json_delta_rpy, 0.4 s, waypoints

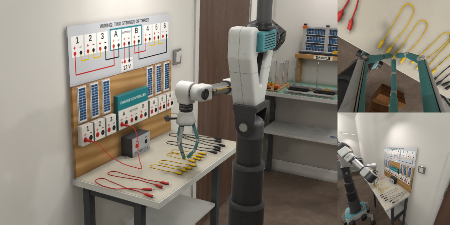R 338 -124 868, 0 0 -100, 6 -100 0, 13, tips 0 -13 199, 11 6 200, -11 6 200. Base. Camera -625 1631 1631, 49 -83 -27, -86 -51 0

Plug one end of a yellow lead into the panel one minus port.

{"arm": {"position": {"x": 14.1, "y": 16.0, "z": -56.0}, "rotation": {"roll": 0.0, "pitch": 0.1, "yaw": -5.4}, "thumb": {"thumb_x": 0.0, "thumb_y": 0.4, "thumb_z": 0.7}, "index": {"index_x": 0.3, "index_y": 0.2, "index_z": 0.1}, "middle": {"middle_x": -0.1, "middle_y": 0.4, "middle_z": 0.3}}, "base": {"forward": 0.1, "left": 0.0, "turn_left": 0.0}}
